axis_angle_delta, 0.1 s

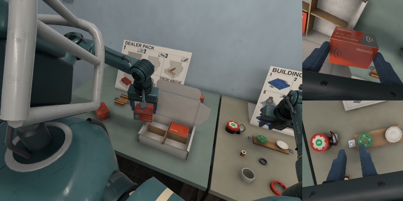R 658 -369 907, 41 11 -91, 26 -97 0, 25. L 403 70 923, 17 10 -98, -46 89 1, 82. Base. Camera 4 -250 1387, 63 45 -63, 60 -80 4

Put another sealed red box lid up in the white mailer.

right position: 0.0 0.0 0.0
left position: 2.3 -3.9 -0.9; rotation: -0.07 -0.05 -1.00 8.5; gripper: 7.7
base: 0.0 0.0 0.0
